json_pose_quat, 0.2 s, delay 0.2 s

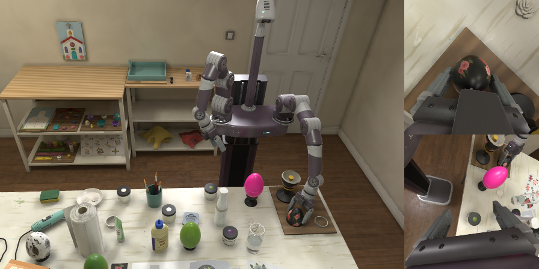R 288 -223 290, 18 51 -84, 87 31 38, 94. L 567 181 46, 19 -28 -94, -85 -53 -1, 89. Base. Camera 1679 -464 1407, -80 8 -59, 7 100 5
{"right": {"position": [0.288, -0.223, 0.290], "rotation": [0.063, -0.520, -0.806, -0.274], "gripper": 0.094}, "left": {"position": [0.567, 0.181, 0.046], "rotation": [0.078, 0.863, -0.476, 0.152], "gripper": 0.089}, "base": [0.000, 0.000, 0.000]}

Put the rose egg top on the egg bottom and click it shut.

{"right": {"position": [0.289, -0.223, 0.290]}, "left": {"position": [0.565, 0.181, 0.082], "rotation": [0.079, 0.861, -0.480, 0.151], "gripper": 0.085}}
